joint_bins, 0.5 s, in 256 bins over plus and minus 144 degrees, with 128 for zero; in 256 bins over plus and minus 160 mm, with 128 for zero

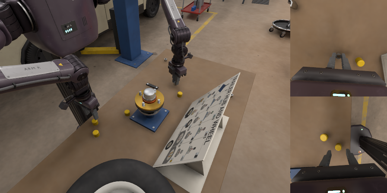R joints 87 46 -120 133 -66 -23 81, 269 -159 72, 0 1 -100, -100 -3 0, 48. L joints 92 48 -126 89 -55 2 12, 483 303 36, 0 0 -100, 88 -48 0, 18. Torso joints 785. Base. Camera 763 -406 664, -41 57 -71, 83 55 -4

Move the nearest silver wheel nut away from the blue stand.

128 128 128 128 128 128 128 110 127 127 128 127 129 128 128 22 128 128 128 128
